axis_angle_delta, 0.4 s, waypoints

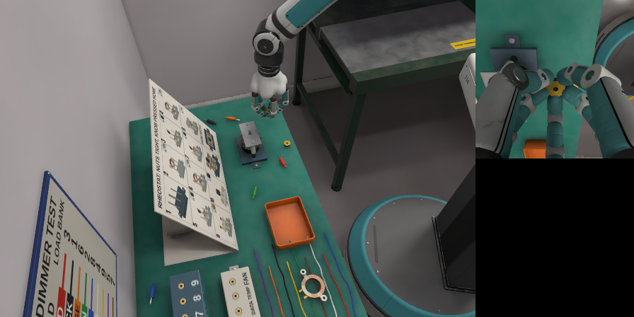R 651 -68 110, 1 0 -100, -85 53 -1, 15, tips 0 -15 147, 16 -5 147, 9 13 146, -9 13 147, -14 -4 147. Camera 555 717 884, 16 -60 -78, -98 -17 -7

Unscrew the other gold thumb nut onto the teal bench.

position: -3.7 -1.9 -5.5; rotation: 0.00 0.00 -1.00 15.5; gripper: 0.0; thumb: 0.0 0.8 -0.4; index: -1.0 0.6 -0.6; middle: -0.7 -1.0 -0.7; ring: 0.8 -0.8 -0.6; little: 1.0 0.1 -0.6
